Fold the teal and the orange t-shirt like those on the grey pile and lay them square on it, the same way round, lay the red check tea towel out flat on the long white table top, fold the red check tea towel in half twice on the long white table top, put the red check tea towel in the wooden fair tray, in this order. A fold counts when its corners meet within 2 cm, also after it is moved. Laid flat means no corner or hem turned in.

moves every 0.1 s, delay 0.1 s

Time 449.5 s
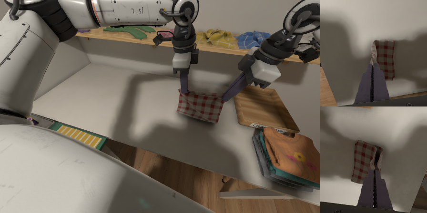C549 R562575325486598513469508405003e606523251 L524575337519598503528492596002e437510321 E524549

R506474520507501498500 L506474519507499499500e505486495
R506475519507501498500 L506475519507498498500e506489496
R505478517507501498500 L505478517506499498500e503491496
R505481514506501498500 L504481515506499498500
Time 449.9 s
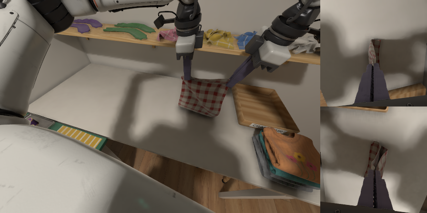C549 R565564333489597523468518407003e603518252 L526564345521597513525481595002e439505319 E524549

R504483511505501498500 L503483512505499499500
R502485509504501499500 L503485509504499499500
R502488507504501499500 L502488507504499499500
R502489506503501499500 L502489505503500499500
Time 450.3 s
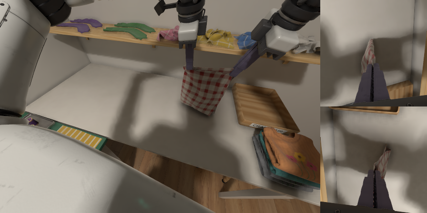C549 R566556338492595530468526409003e602515253 L528556350523595520524474594002e440501318 E524549

R501491504503501499500 L502491504503500499500
R501493503 L501494503
R501497501501500500500 L500497501
hold
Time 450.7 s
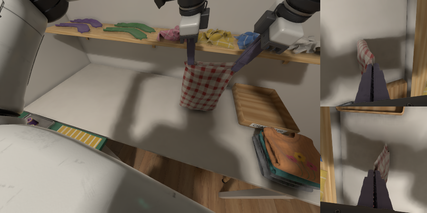C549 R567552340493594534467530410003e601513253 L529552352524594524523470593002e440500317 E524549

R500500500
hold
hold
hold
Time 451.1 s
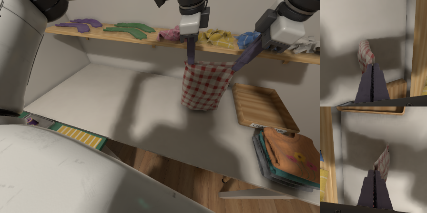C549 R567552340493594534467530410003e601513253 L529552352524594524523470593002e440500317 E524549

hold
hold
hold
hold
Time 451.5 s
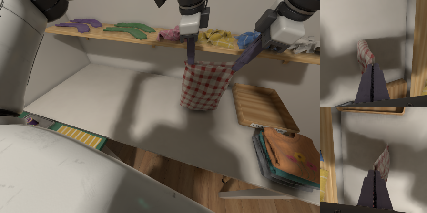C549 R567552340493594534467530410003e601513253 L528552352524594524523470593002e440500317 E524549

hold
hold
R501502504502500499500 L501502504502499499500
R503504507503501499500 L502504508503499499500
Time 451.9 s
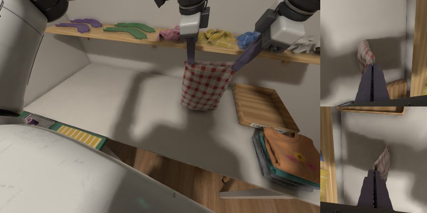C549 R567552340493594534467530410003e601513253 L528552352524594524523470593002e440500317 E524549

R503506508503501499500 L502505509504500499500
R503506507504501499500 L502506507504500499500
R503507506505501499500 L501507505504499499500
R502507504505501499500 L500508504504499499500
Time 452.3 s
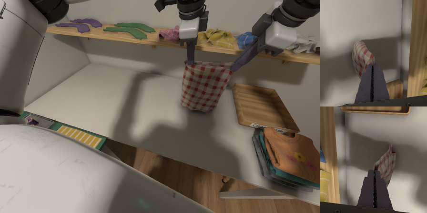C549 R568554343495592539467535412003e602514252 L529554355526592529522465591002e440501317 E524549

R500509500502500499500 L500509501503499499500
R499510495 L498509496
R497511489498500500500 L497510490499500500500
R496511484497500501500 L495512484497501501500
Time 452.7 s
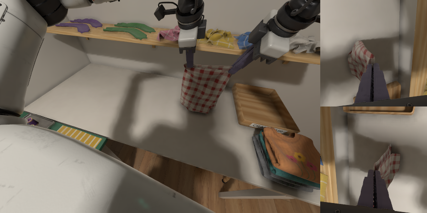C549 R568558343496591542467539414003e605517251 L529558355527590533520461590002e438502318 E524549

R494512480497499501500 L493513480496501501500
R493514477497499501500 L493514477497500501500
R493516477496499501500 L493515477497500502500e494499499
R493517478496499501500 L493517478496501502500e495501500
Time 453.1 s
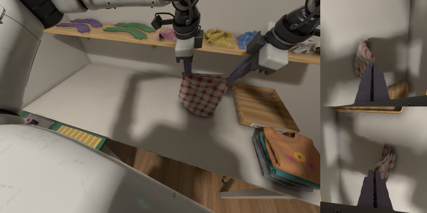C549 R566563335495592539467535412003e608519247 L527563347526592529521465591002e435503318 E524549

R493519478496500501500 L493519478495501501500e495504501
R493520476495500501500e507504492 L493521476495501501500
R493522475495499502500 L492522475496501502500
R493523475495499502500 L492523475496501502500
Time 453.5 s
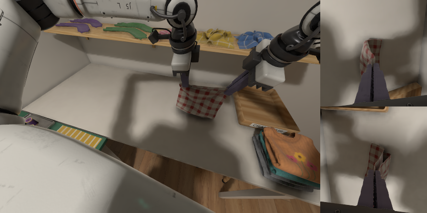C549 R563572325493594533467529410003e612521244 L524572337525594523523471593002e432504319 E524549

R493524475495499502500 L492524475495501501500
R492523475495499501500 L492524475495501501500
R492524474496499501500 L492524474495500502500
R493525474496499501500 L492524474496500502500
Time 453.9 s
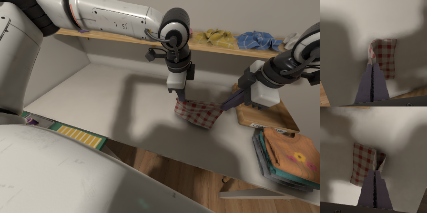C549 R559582314490596526468522408003e615526240 L520582326523596517525477594002e430507320 E524549

R493526474496499501500 L492525474497501501500
R492526474496500501500 L492527474496501501500
R492526474497500501500 L492526475496501501500
R492526475497499501500 L492526475497501501500e504506502
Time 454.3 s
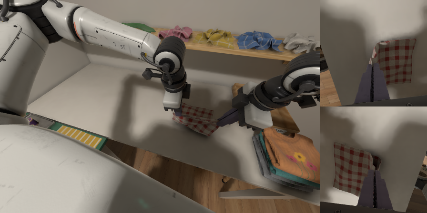C549 R556593303489597521468517407003e618531236 L517593315521597511526483595002e431511321 E524549

R492525476497499501500 L492525475497500501500
R493523477497499501500e504506494 L493523477497500501500
R494520479497500501500e503506494 L494521479497501501500e503505503
R494519480497500501500e502508495 L494519480498501501500e505509503
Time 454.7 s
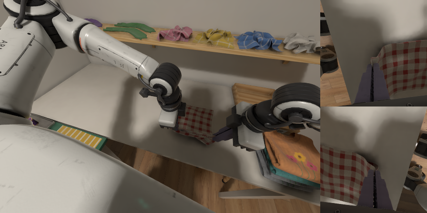C549 R553604292487598517469513406003e619535233 L514604304520598507527488596002e432515322 E524549

R495518482 L494517482
R495515484 L495515483
R495514484 L495514484
R496513485 L496513486499500500500
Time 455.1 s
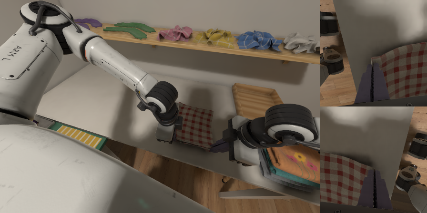C549 R550612284486598515469510405003e620538231 L511612296519598505528489596002e435518323 E524549

R496512487 L496512487
R497510488 L496511488
R497509489 L496509489
R497508491 L497508491
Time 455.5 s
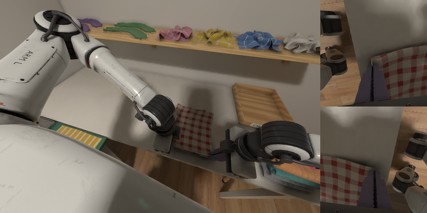C549 R548617278487598515469510405003e621541229 L509617290519598505527490596002e438522324 E524549

R497507492 L497507492
R498506493 L498506493
L499503496
R500501499
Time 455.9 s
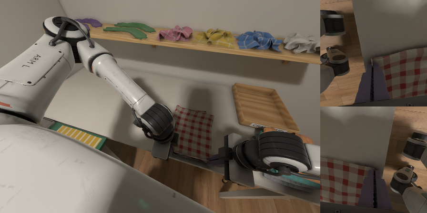C549 R547620275486598515469510405003e621543228 L508620287520598505528490596002e440525325 E524549

hold
hold
R501502502502500499500 L500502502502500500500
R501504503504500499511 L501505504504499499512
R500503501503501499500 L500504501504499499500e508499500
